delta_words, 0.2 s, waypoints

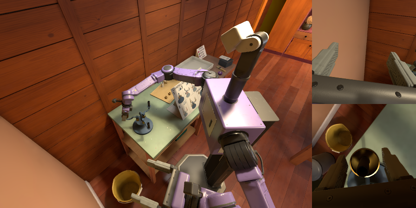R -276 854 701, -30 95 -2, -7 0 100, 67. L -52 455 132, -93 7 35, 36 13 92, 94. Base. Camera 1001, -3 72 69, 100 4 0

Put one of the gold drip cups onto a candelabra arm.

R up 1 close 1 L right 0
